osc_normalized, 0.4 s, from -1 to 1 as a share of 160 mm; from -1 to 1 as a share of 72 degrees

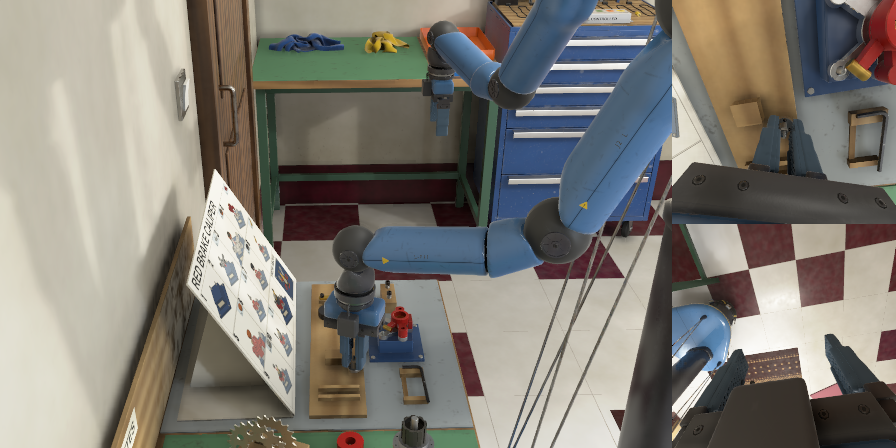R 242 -703 175, 0 0 -100, 0 -100 0, 94. L 497 67 31, 1 0 -100, -93 36 -1, 15. Base. Camera 556 1164 881, -2 -88 -47, -100 3 -1

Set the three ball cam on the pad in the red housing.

[0.000, 0.000, 0.000, 0.000, 0.000, 0.000, -1.00, 0.001, 0.000, -0.005, 0.000, 0.001, -0.007, 1.00, 0.000, 0.000, 0.000]
